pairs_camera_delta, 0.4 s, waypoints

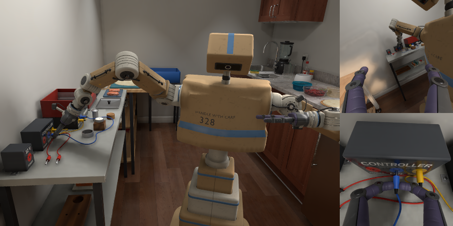R -528 105 1110, -62 76 20, -10 -33 94, 8, tips 0 -13 130, 0 12 131. L 347 21 892, -99 -2 17, 17 -6 98, 126, tips 0 75 146, 0 -74 147. Base. Camera 525, 3 -94 -34

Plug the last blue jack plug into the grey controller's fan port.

R: position x=-5 y=-1 z=-1 rotation rx=+0.3 ry=+0.3 rz=+0.6 grip=-8 thumb thumb_x=+0 thumb_y=+22 thumb_z=-18 index index_x=+0 index_y=-34 index_z=-32 | L: position x=+0 y=+0 z=+0 | base forward=+0 left=+0 turn_left=+0.0
